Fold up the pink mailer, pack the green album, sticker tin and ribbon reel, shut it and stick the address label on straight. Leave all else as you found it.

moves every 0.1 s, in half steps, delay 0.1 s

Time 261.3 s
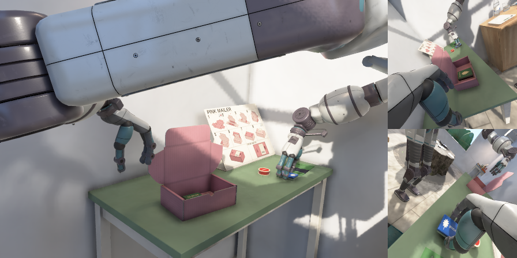C512 R604609556489599509436500423046t522524653i530590654m506590654e701502515 L459568452500600500439500421070t521487653i530397655m506396655e455503324

R500500500t501522496i499485497
Rt501521496i499486497m500492498
Rt501520496i500487497m500493498
Rt501519496i500488497
Rt501519497
Rt502520496
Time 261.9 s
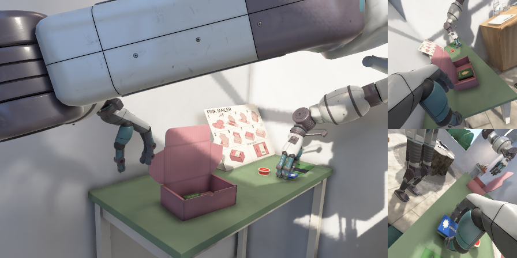C512 R604608556489599509436500423046t521523653i530589654m505590655e701502515 L459568452500600500439500421070t521487653i530397655m506396655e455503324

Rt502523496i500486497m500492498
hold
R500484500t502524495i500485497
R503456495
R496430487
R486418473500502500500
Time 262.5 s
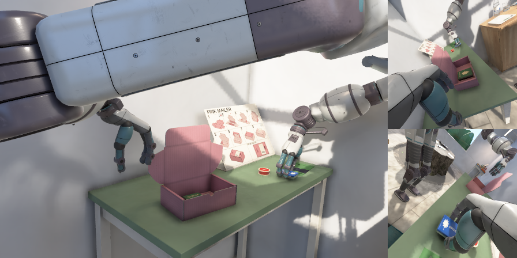C512 R604605555489599509436500423046t521523653i530589654m505590655e703500515 L459568452500600500439500421070t521487653i530397655m506396655e455503324

R464422457498504501500t502522496i499486497
R443434444498506501500
R425452433498506501500e492490507
R414470430500508500500
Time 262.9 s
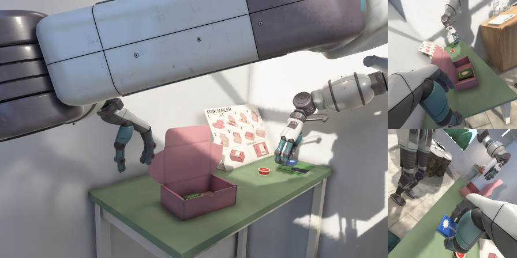C512 R598590548490599510434500425046t521523653i530589654m505590655e707494514 L460568452500600500439500421070t521487653i530397655m506396655e455503324

R409482429500508500500
R409492427498506501500
R407492428499506502500
R408492430499506502500e451526517
